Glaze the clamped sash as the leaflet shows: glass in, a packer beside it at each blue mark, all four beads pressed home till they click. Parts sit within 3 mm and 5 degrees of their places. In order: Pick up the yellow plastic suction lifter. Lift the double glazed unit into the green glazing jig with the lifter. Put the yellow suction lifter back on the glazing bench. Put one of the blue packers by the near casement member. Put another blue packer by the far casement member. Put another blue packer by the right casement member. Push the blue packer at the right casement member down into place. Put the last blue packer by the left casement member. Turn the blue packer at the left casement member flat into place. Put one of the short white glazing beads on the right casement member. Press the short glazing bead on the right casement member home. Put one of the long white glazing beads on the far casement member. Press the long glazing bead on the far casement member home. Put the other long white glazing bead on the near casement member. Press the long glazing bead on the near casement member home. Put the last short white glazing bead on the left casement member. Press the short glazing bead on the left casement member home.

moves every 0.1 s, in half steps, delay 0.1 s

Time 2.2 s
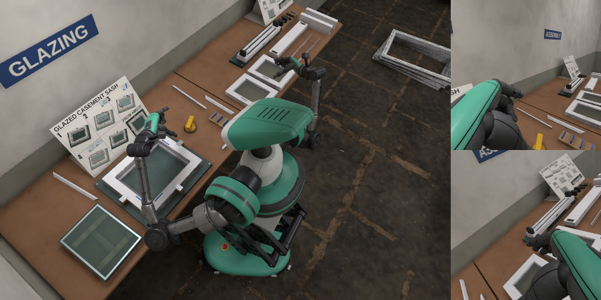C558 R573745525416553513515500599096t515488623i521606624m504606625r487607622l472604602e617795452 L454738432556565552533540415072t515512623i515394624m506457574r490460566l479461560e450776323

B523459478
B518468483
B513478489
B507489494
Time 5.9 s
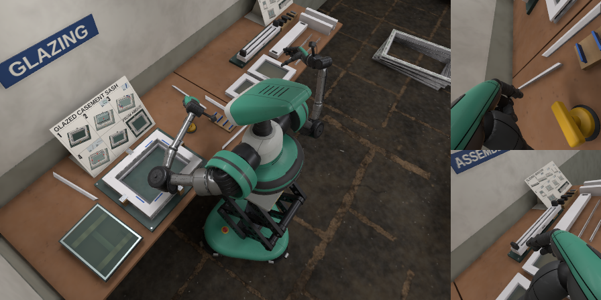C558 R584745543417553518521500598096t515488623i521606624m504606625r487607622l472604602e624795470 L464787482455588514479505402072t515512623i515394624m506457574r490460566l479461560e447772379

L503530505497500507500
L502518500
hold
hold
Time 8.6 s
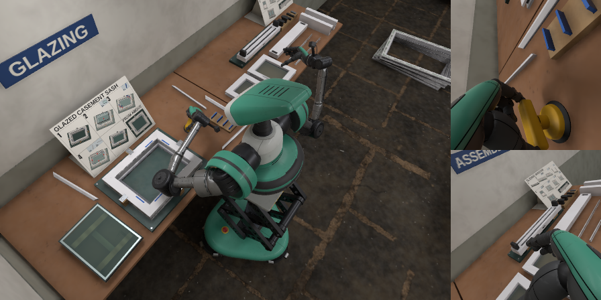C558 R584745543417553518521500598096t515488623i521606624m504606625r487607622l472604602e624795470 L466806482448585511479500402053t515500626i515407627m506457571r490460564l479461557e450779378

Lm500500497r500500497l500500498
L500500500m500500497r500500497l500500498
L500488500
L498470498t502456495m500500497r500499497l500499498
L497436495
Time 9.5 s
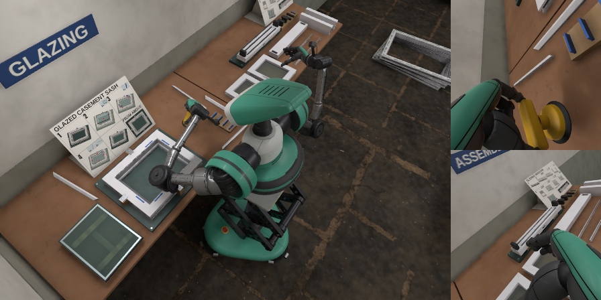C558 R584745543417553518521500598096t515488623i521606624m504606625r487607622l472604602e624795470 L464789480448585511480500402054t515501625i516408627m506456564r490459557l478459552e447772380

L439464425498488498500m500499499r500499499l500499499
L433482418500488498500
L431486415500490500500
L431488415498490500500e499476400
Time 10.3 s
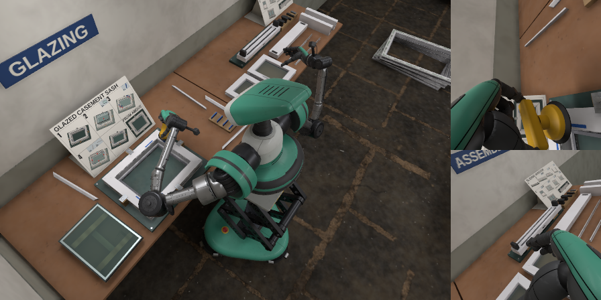C558 R584745543417553518521500598096t515488623i521606624m504606625r487607622l472604602e624795470 L436777445448586501498500400054t514500625i516408627m506455562r490458556l478458551e445761340

L437492414500490498500
L440494411500488498500
L440494409498488500500
L444496410498488500500
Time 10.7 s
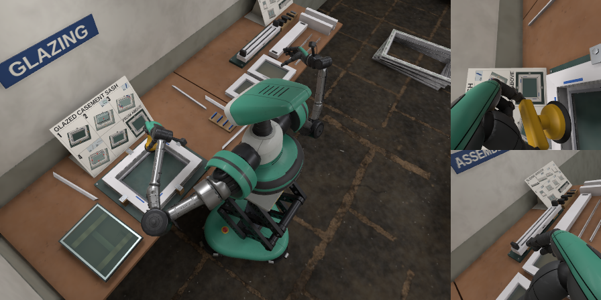C558 R584745543417553518521500598096t515488623i521606624m504606625r487607622l472604602e624795470 L424776429449586498505501400054t515500625i516408627m506455562r490457556l478458551e451753324

L447498408498488500500
L449498406498490500500
L451500405500490500500
L454502403500488500500
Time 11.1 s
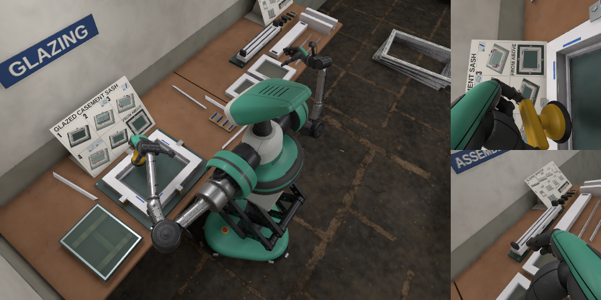C558 R584745543417553518521500598096t515488623i521606624m504606625r487607622l472604602e624795470 L412775410450586493513500401054t515500625i516408627m506455562r490457556l478458551e463738309

L458502402498488500500e563446468
L460504401498490500500
L463506399500490502500
L465508399500488502500
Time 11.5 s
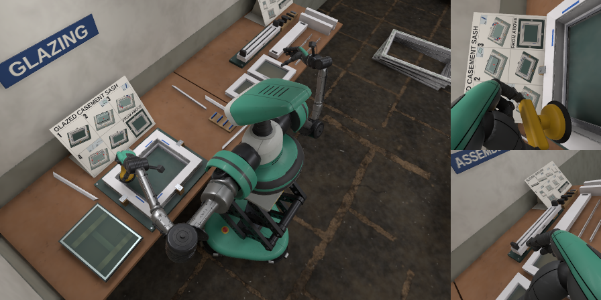C558 R584745543417553518521500598096t515488623i521606624m504606625r487607622l472604602e624795470 L403776389450586489521500402054t515500625i516408627m506455562r490457556l478458551e477726302

L467508400498488500500
L469510398498490500500
L469510398500490500500
L469510398500490502500
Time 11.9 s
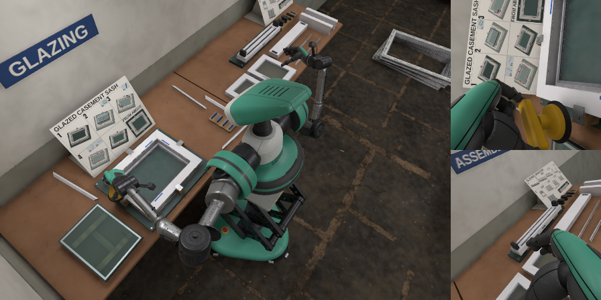C558 R584745543417553518521500598096t515488623i521606624m504606625r487607622l472604602e624795470 L395778367451586485529500404054t515500625i516408627m506455562r490457556l478458551e487720299

L469508398500488502500
L469510396498488502500
L471512401498490502500
L474516413498492502500
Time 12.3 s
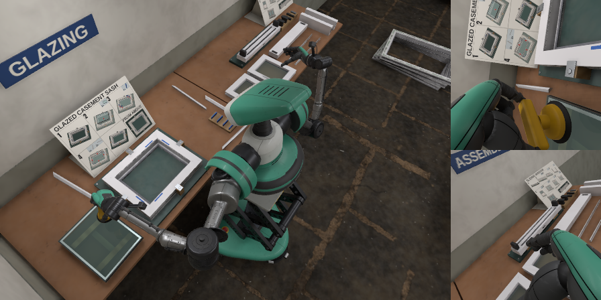C558 R584745543417553518521500598096t515488623i521606624m504606625r487607622l472604602e624795470 L388780345451585481537500407054t515500625i516408627m506455562r490457556l478458551e492721297

L479520429500492500500
L486526455500494500500
L492528476
L498518491
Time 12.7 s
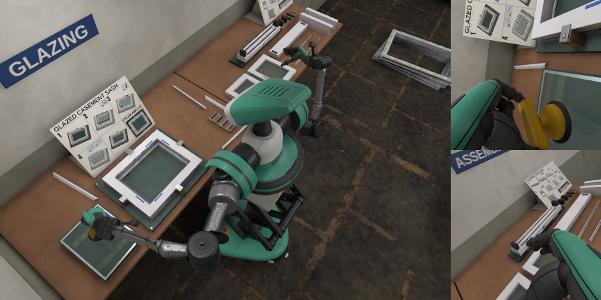C558 R584745543417553518521500598096t515488623i521606624m504606625r487607622l472604602e624795470 L384785329452585478542500409054t515500625i516408627m506455562r490457556l478458551e493725296

hold
hold
hold
hold
L507516495502496502500
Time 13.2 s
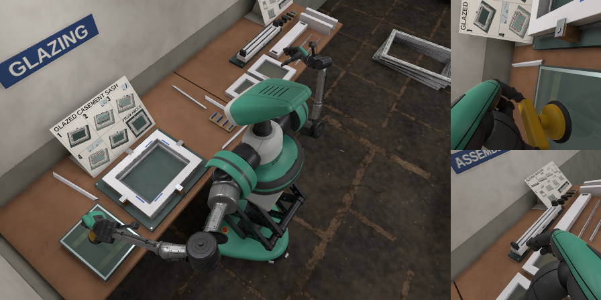C558 R584745543417553518521500598096t515488623i521606624m504606625r487607622l472604602e624795470 L383787328452585477542500409054t516500625i516408627m506455562r490457556l478458551e493726296

L514534491501496504500
L512536492501498504500
L505526497
L500518500
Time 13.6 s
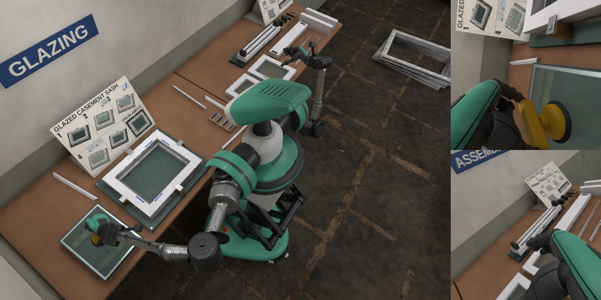C558 R584745543417553518521500598096t515488623i521606624m504606625r487607622l472604602e624795470 L385792327450584477544501410054t516500625i516408627m506455562r490457556l478458551e494726295

L500514500
hold
hold
L500510500
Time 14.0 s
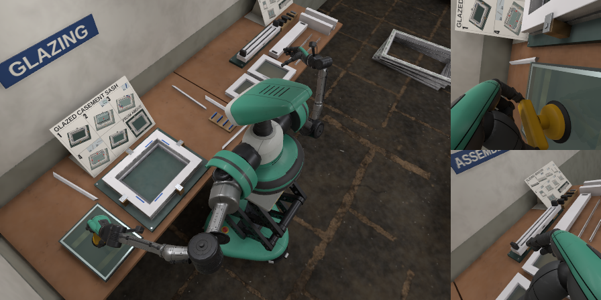C558 R584745543417553518521500598096t515488623i521606624m504606625r487607622l472604602e624795470 L385794327450583477544502410054t515500625i514408627m506455562r490457556l478458551e494727295

hold
hold
L500512500
L500514500
hold
L500514500
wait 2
L500500500
L500482500
L501450504
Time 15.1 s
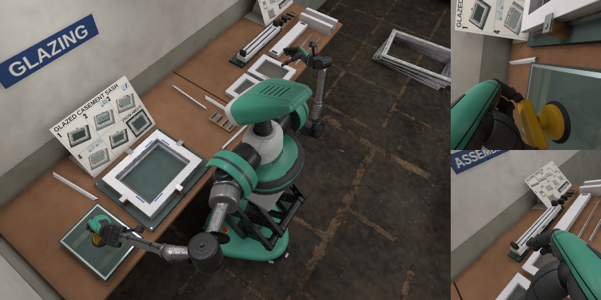C558 R584745543417553518521500598096t515488623i521606624m504606625r487607622l472604602e624795470 L386794327450583477544502410054t514500625i514407627m506455562r490457556l478458551e494727295

L506418509t501455495i502539497
L514406523500506500500
L526416536499514494500t496454495
L528440542500522492500
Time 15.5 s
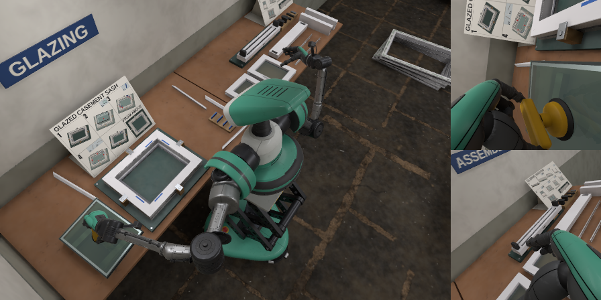C558 R584745542417553518521500598096t515488623i521606624m504606625r487607622l472604602e624795470 L386783329451584478542501409054t520501625i516408627m506455562r490457556l478458551e497724295

L528462546500528490500
L527480548500530488500
L529482548500530490500
L531484549500532490500t497456495
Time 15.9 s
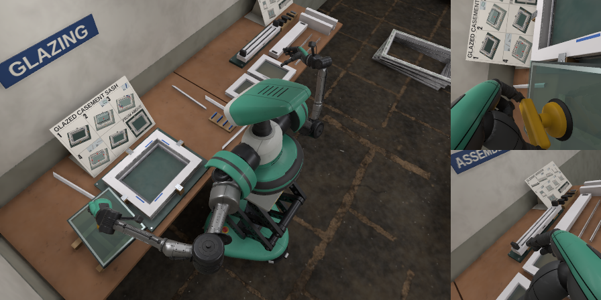C558 R584745543417553518521500598096t515488623i521606624m504606625r487607622l472604602e624795470 L392776338454588487525498403054t518500625i516407627m506455562r490457556l478458551e496726295

L531482551502532492500
L531484551502532492500
L531486549502532492500
L529486548501530494500
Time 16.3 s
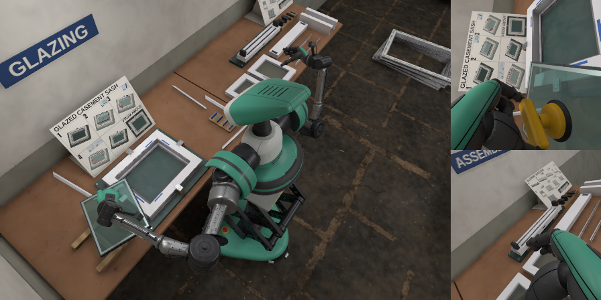C558 R584745543417553518521500598096t515488623i521606624m504606625r487607622l472604602e624795470 L398774349457590497502498400054t517500625i516407627m506455562r490457556l478458551e493728295

L529486548501530494500
L531488549501532494500
L531490549503532494500
L531490549503532496500
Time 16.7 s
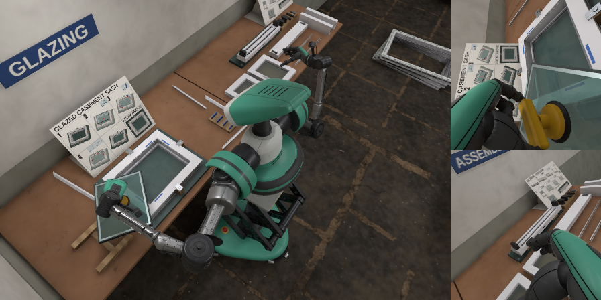C558 R584745543417553518521500598096t515488623i521606624m504606625r487607622l472604602e624795470 L404773359461592507479499402054t516500625i516407627m506455562r490457556l478458551e488730296

L531490549502532498500
L531492549504532499500
L531494549504532499500
L531494549504532499500
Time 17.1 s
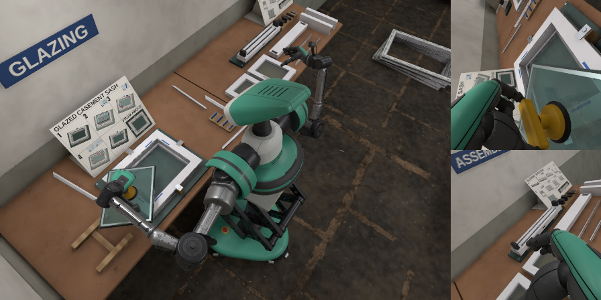C558 R584745543417553518521500598096t515488623i521606624m504606625r487607622l472604602e624795470 L410773370465592518457501410054t516499625i516407627m506455562r490457556l478458551e483732298

L532494547504532501500
L531494549506532503500
L530496547506530503500
L530498547506530503500
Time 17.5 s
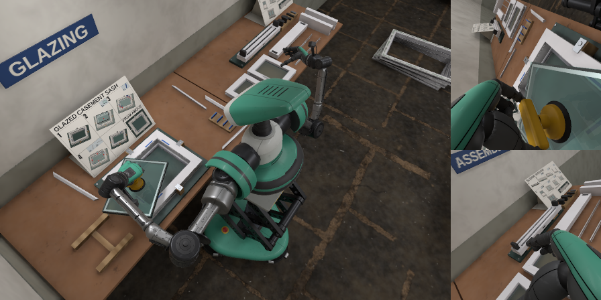C558 R584745543417553518521500598096t515488623i521606624m504606625r487607622l472604602e624795470 L416774381470591529437504422054t516500625i516407627m506455562r490457556l478458551e477734300

L530498547506532503500
L531498549507532505500
L529498548507530505500
L530498547507530507500
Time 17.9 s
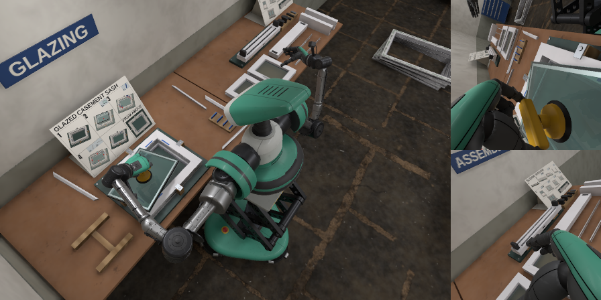C558 R584745543417553518521500598096t515488623i521606624m504606625r487607622l472604602e624795470 L422775392475589539421504439054t516500625i516407627m506455562r490457556l478458551e471737304

L530500545509530508500
L527502540509526508500
L522504533507520505500
L516506523503512505500
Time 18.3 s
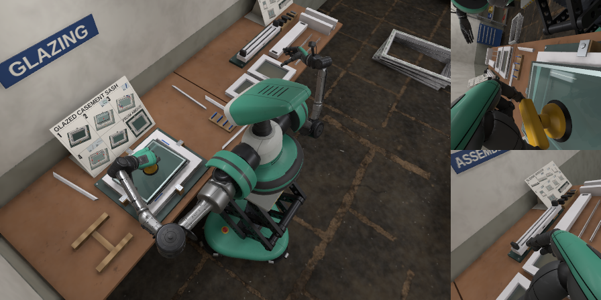C558 R584745543417553518521500598096t515488623i521606624m504606625r487607622l472604602e624795470 L427777402479585548410503457054t516499625i516407627m506455562r490457556l478458551e466739307

L513508515502506502500
L509504508
hold
hold
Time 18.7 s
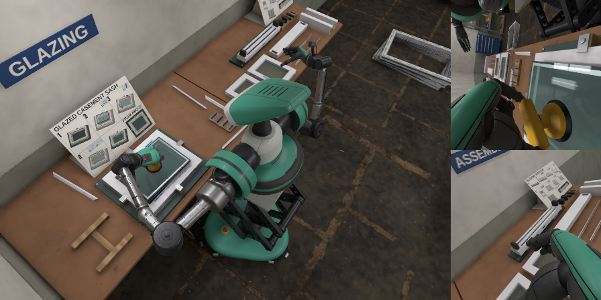C558 R584745543417553518521500598096t515488623i521606624m504606625r487607622l472604602e624795470 L430780406481584551407502462054t516499625i516407627m506455562r490457556l478458551e464740309

Lt498456495
hold
hold
hold
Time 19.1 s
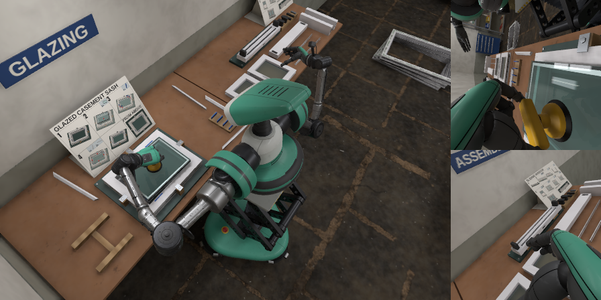C558 R584745543417553518521500598096t515488623i521606624m504606625r487607622l472604602e624795470 L430780406481584551407502462054t516499625i516407627m506455562r490457556l478458551e464740309

L505490497
hold
L502490498
hold
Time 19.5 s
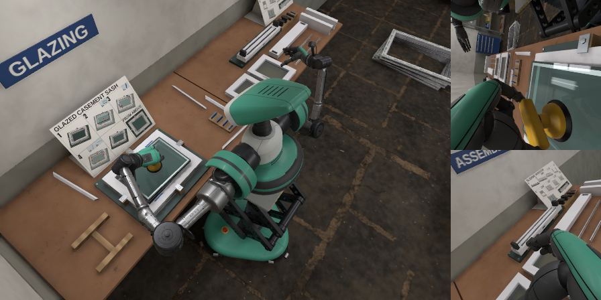C558 R584745543417553518521500598096t515488623i521606624m504606625r487607622l472604602e624795470 L430780406481584551407502462054t516499625i516407627m506455562r490457556l478458551e464740309

hold
hold
hold
hold
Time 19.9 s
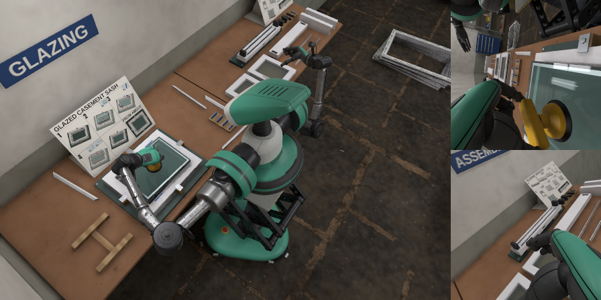C558 R584745543417553518521500598096t515488623i521606624m504606625r487607622l472604602e624795470 L430780406481584551407502462054t516499625i516407627m506455562r490457556l478458551e464740309

hold
hold
L502494500
L499498504500498502500
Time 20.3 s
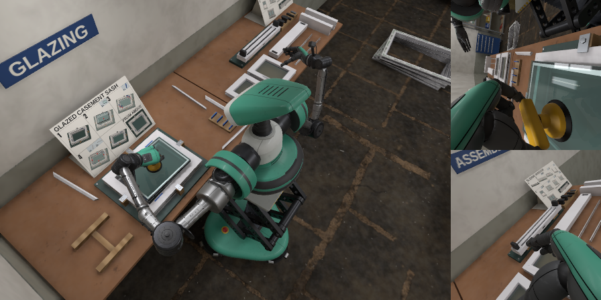C558 R584745543417553518521500598096t515488623i521606624m504606625r487607622l472604602e624795470 L430780406481584551407502462054t516499625i516407627m506455562r490457556l478458551e464740309

L497502506500496502500
L495502505500494500500
L497504504
L500506502
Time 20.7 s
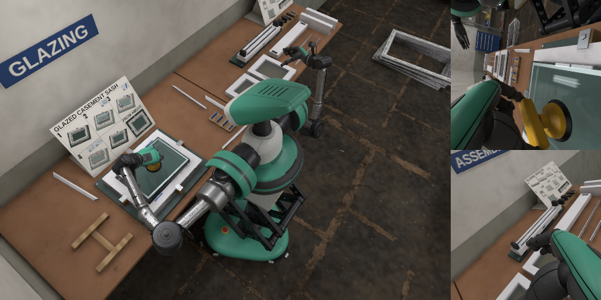C558 R584745543417553518521500598096t515488623i521606624m504606625r487607622l472604602e624795470 L428782407479584550409502459054t516500625i516407627m506455562r490457556l478458551e463741310

L500512500500498502500
L500518498
L503516496
L505510497
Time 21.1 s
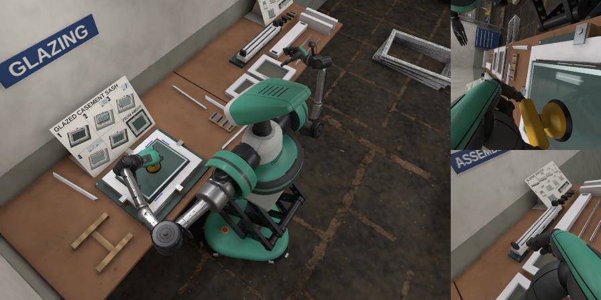C558 R584745543417553518521500598096t515488623i521606624m504606625r487607622l472604602e624795470 L428786408478584550409501458054t516500625i516407627m506455562r490457556l478458551e463741310

L504500499
hold
L502492498
hold
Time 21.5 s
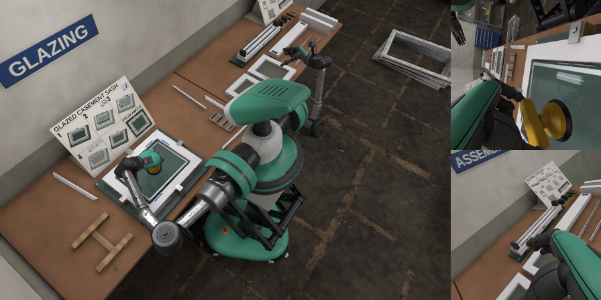C558 R584745543417553518521500598096t515488623i521606624m504606625r487607622l472604602e624795470 L428788408478584550409501458054t516499625i516407627m506455562r490457556l478458551e463741310

hold
L502494498
L502496498
L502498498
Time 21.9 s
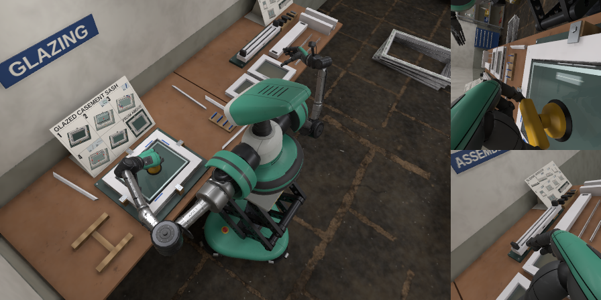C558 R584745543417553518521500598096t515488623i521606624m504606625r487607622l472604602e624795470 L428789408478584550409501459054t516499625i516407627m506455562r490457556l478458551e463741310

L501498496
L503498496
L502500498
L502502498t497455495i502540498
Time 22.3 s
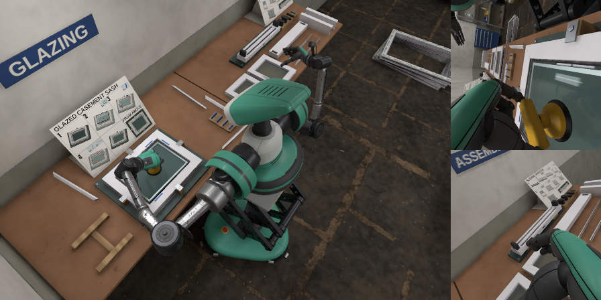C558 R584745543417553518521500598096t515488623i521606624m504606625r487607622l472604602e624795470 L428790407478584550409501459054t516500625i516407627m506455562r490457556l478458551e463741310

L502502498
L502500498
L504500499
hold
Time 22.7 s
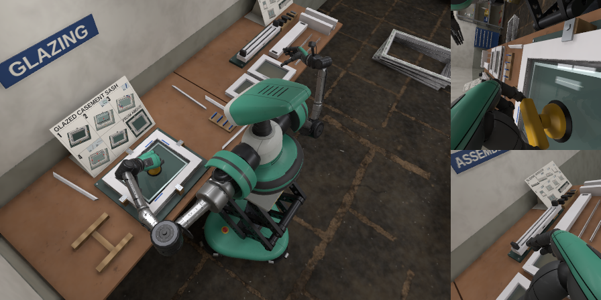C558 R584745543417553518521500598096t515488623i521606624m504606625r487607622l472604602e624795470 L428792407478584550409501458054t515499625i518407627m506455562r490457556l478458551e463741310

L502496498
hold
Lt499456495
L502492498
L502486498
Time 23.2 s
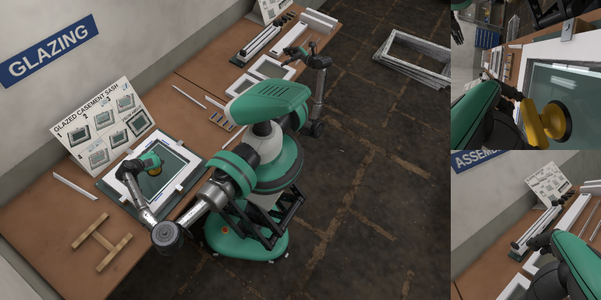C558 R584745543417553518521500598096t515488623i521606624m504606625r487607622l472604602e624795470 L428793407478584550409501458054t515499625i517406627m506455562r490457556l478458551e463741310

L502478498
L502472498
L502474498500498502500
L503484496t500456495
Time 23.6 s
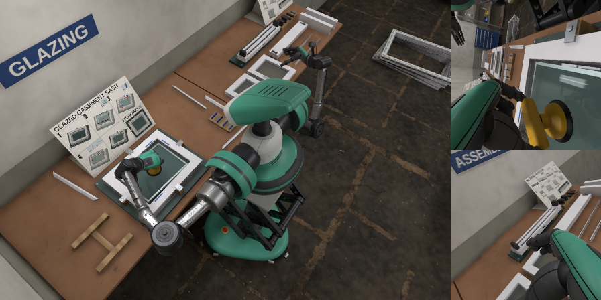C558 R584745543417553518521500598096t515488623i521606624m504606625r487607622l472604602e624795470 L428790407478584550409501458054t515499625i518406627m506455562r490457556l478458551e463741310

L503494496500496500500
L503500496
L504500499
L504500499
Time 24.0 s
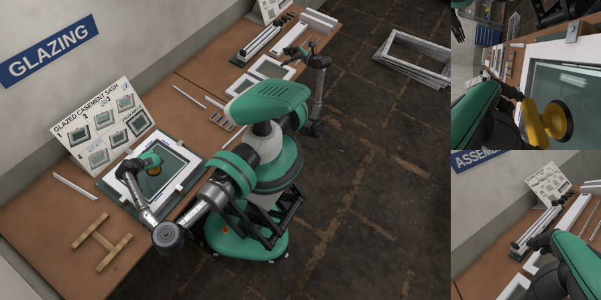C558 R584745543417553518521500598096t515488623i521606624m504606625r487607622l472604602e624795470 L428790407477584549410501456054t516499626i518406627m506455562r490457556l478458551e464741309

L504500499
L502502498t501456495
L502502498
hold
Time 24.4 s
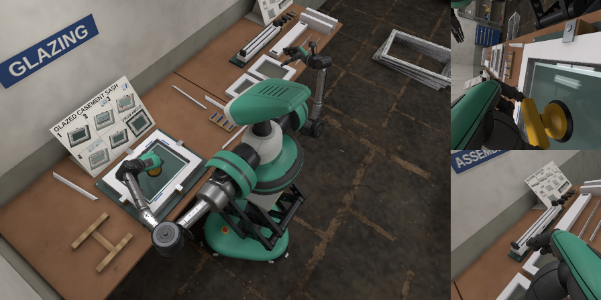C558 R584745543417553518521500598096t515488623i521606624m504606625r487607622l472604602e624795470 L428792407477584549410501457054t517499626i518406627m506455562r490457556l478458551e464741309

L502496500
L502496500500500502500
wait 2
L502488498
L502480498
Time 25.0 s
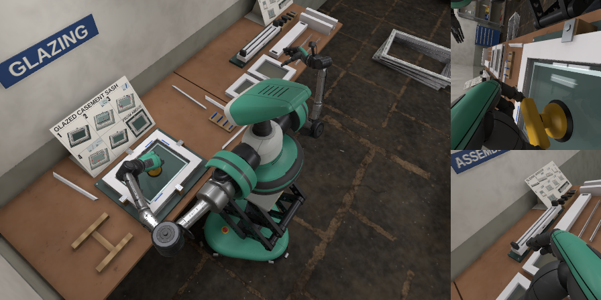C558 R584745543417553518521500598096t515488623i521606624m504606625r487607622l472604602e624795470 L428792407477584550410501457054t517499626i517406627m506455562r490457556l478458551e463741309

L502474500
L502472500
L502482500
L502492500
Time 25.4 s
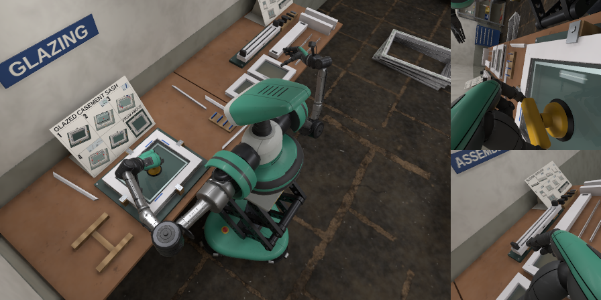C558 R584745543417553518521500598096t515488623i521606624m504606625r487607622l472604602e624795470 L428789407477584550410501457054t518499626i518406627m506455562r490457556l478458551e464741309

L502500498
L502500498
L502500498
L502500498
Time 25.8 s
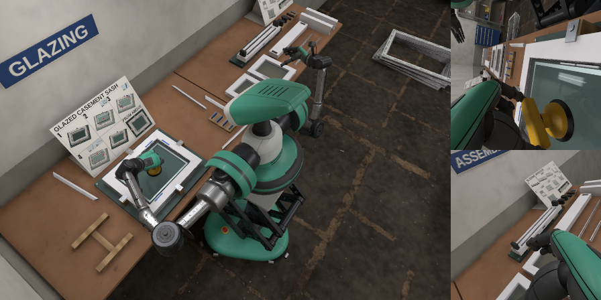C558 R584745543417553518521500598096t515488623i521606624m504606625r487607622l472604602e624795470 L428791407477584550410501457054t518499626i518406627m506455562r490457556l478458551e463741309

L502502498
L502502498
L502500498
hold
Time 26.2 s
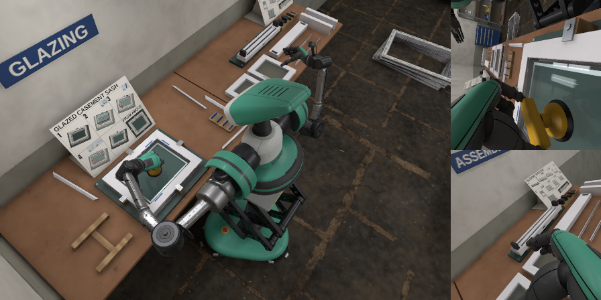C558 R584745543417553518521500598096t515488623i521606624m504606625r487607622l472604602e624795470 L428792407477584550410501457054t518499626i517406627m506455562r490457556l478458551e463741309

hold
L502488498
L502480498t498455494i501539497
L502474498
L502474498
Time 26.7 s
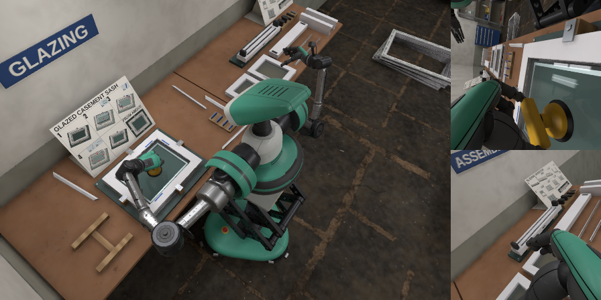C558 R584745543417553518521500598096t515488623i521606624m504606625r487607622l472604602e624795470 L428791407477584550410501457054t518499626i517406627m506455562r490457556l478458551e463741309

hold
L502492500
L502500500500502500500
L502502498
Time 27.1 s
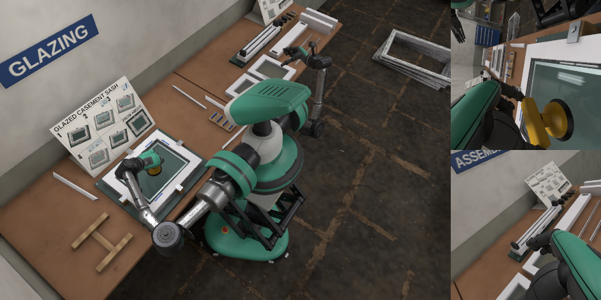C558 R584745543417553518521500598096t515488623i521606624m504606625r487607622l472604602e624795470 L428789407477584550410501457053t518499626i518406627m506455562r490457556l478458551e463741309

L502500498
L502500498
L504502499
L505502497
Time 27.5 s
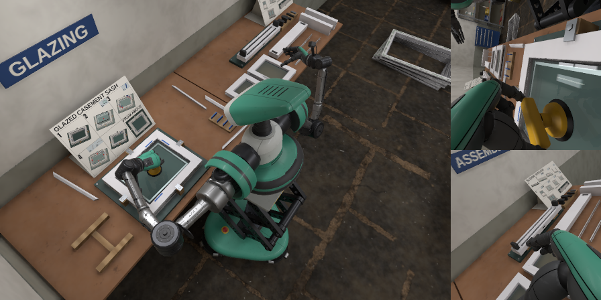C558 R584745543417553518521500598096t515488623i521606624m504606625r487607622l472604602e624795470 L428791407478584550409501457053t517498626i518406627m506455562r490457556l478458551e463741310

L503498496
hold
hold
L502486498
